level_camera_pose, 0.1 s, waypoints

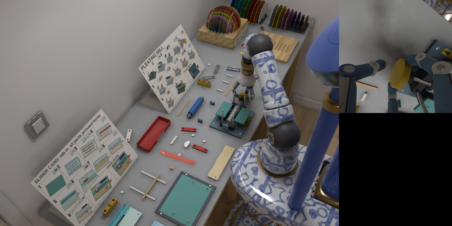R 279 1244 1236, -5 100 -8, -53 -9 -84, 49, tips 0 -28 144, 33 10 145, -33 11 145. Base. Camera 1290, -7 73 68, 100 9 0
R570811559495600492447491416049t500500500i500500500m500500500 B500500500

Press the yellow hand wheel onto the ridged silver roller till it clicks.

R571811560496600492447491416033i487501497m513500497
